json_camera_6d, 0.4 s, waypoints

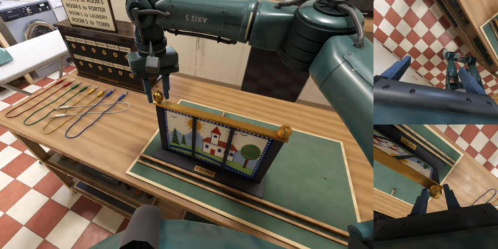R -79 -79 498, 0 71 71, -92 27 -27, 35. L -420 54 236, 0 71 71, 98 -14 14, 110. Base. Head -11 45. Camera 1339, 0 -71 -71
{"right": {"position": [-0.079, -0.079, 0.498], "rotation": [0.381, 0.653, -0.654, -0.924, 0.266, -0.273], "gripper": 0.035}, "left": {"position": [-0.420, 0.054, 0.236], "rotation": [-0.193, -0.696, 0.692, 0.981, -0.136, 0.137], "gripper": 0.110}, "base": [0.000, 0.000, 0.000], "head": [-0.192, 0.786]}

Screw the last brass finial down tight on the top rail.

{"right": {"position": [-0.079, -0.079, 0.498], "rotation": [0.121, 0.701, -0.702, -0.993, 0.082, -0.089], "gripper": 0.002}, "left": {"position": [-0.420, 0.054, 0.236], "rotation": [-0.193, -0.695, 0.692, 0.981, -0.136, 0.137], "gripper": 0.110}, "base": [0.000, 0.000, 0.000], "head": [-0.190, 0.786]}
